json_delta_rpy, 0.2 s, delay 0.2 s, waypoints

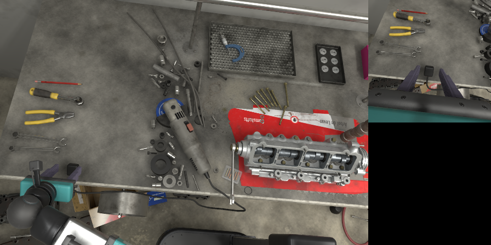R 595 -378 987, -1 -53 -85, -100 2 0, 60. Camera 306 -217 1941, -7 -35 -93, -99 -7 10

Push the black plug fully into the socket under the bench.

{"arm": {"position": {"x": 0.0, "y": 0.0, "z": -36.0}, "rotation": {"roll": -0.3, "pitch": 0.2, "yaw": -0.7}}}
